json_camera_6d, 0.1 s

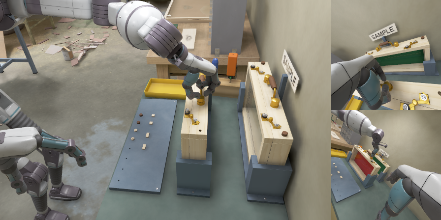R -253 134 564, 33 67 67, 88 -48 4, 119, tips 21 -14 152, 30 130 154, 6 130 155. L 121 -46 874, 6 80 60, -90 30 -31, 3, tips 24 -41 133, 27 -75 135, 9 -54 93. Base. Camera 783, -6 -78 -62
{"right": {"position": [-0.253, 0.134, 0.564], "rotation": [-0.349, -0.569, 0.745, 0.877, -0.479, 0.045], "gripper": 0.119, "thumb": [0.021, -0.014, 0.152], "index": [0.030, 0.130, 0.154], "middle": [0.006, 0.130, 0.155]}, "left": {"position": [0.121, -0.046, 0.874], "rotation": [0.425, 0.526, -0.737, -0.903, 0.301, -0.307], "gripper": 0.003, "thumb": [0.024, -0.041, 0.133], "index": [0.027, -0.075, 0.135], "middle": [0.009, -0.054, 0.093]}, "base": [0.000, 0.000, 0.000]}

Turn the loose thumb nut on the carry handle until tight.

{"right": {"position": [-0.252, 0.134, 0.564], "rotation": [-0.349, -0.569, 0.745, 0.876, -0.480, 0.044], "gripper": 0.119, "thumb": [0.021, -0.014, 0.152], "index": [0.030, 0.130, 0.154], "middle": [0.006, 0.130, 0.155]}, "left": {"position": [0.119, -0.041, 0.877], "rotation": [0.584, 0.470, -0.662, -0.809, 0.405, -0.425], "gripper": 0.003, "thumb": [0.024, -0.042, 0.133], "index": [0.027, -0.075, 0.136], "middle": [0.009, -0.054, 0.092]}, "base": [0.000, 0.000, 0.000]}
